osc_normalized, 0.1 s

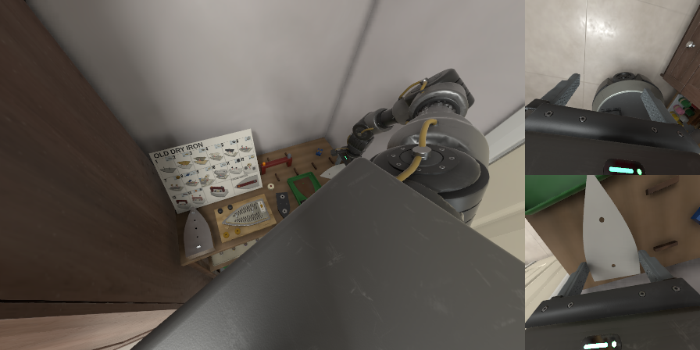R 267 -699 872, 0 0 -100, 90 -45 0, 89. L -57 451 570, 0 0 -100, 93 -36 0, 110. Base. Head -40 55. Camera 105 -47 1608, 44 -37 -82, -64 -77 0

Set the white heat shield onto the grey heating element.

[0.037, 0.138, 0.067, -0.006, -0.005, 0.007, -0.51, 0.000, 0.000, 0.000, 0.000, 0.000, 0.000, -1.00, 0.000, 0.000, 0.000, 0.000, 0.000]
